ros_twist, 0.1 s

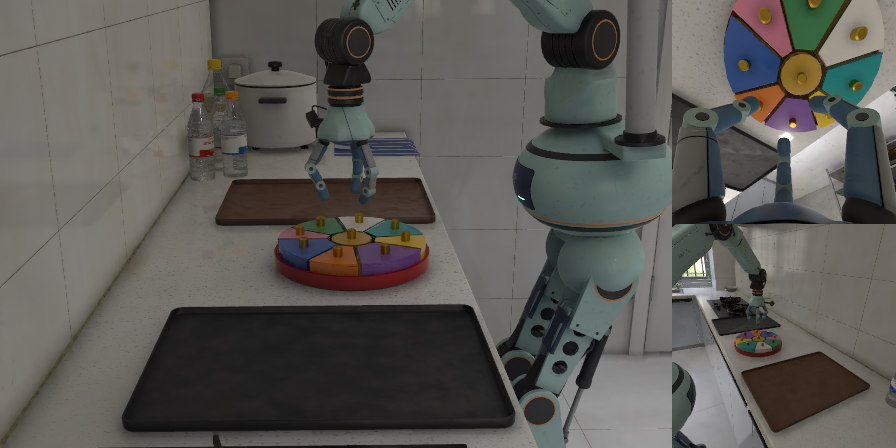R 475 361 145, -2 1 -100, -98 -18 1, 64, tips 0 -40 146, 35 20 146, -35 20 146. Base. Camera 495 1697 514, 0 -95 -30, -100 0 -1

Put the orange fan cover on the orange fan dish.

twist: {linear: {x: -0.090, y: -0.241, z: 0.109}, angular: {x: -0.05, y: -0.04, z: -0.32}}
gripper: {position: 0.065}
thumb: {thumb_x: 0.000, thumb_y: 0.000, thumb_z: 0.000}
index: {index_x: 0.000, index_y: 0.000, index_z: 0.000}
middle: {middle_x: 0.000, middle_y: 0.000, middle_z: 0.000}
cmd_vel: {linear: {x: 0.000, y: 0.000}, angular: {z: 0.00}}
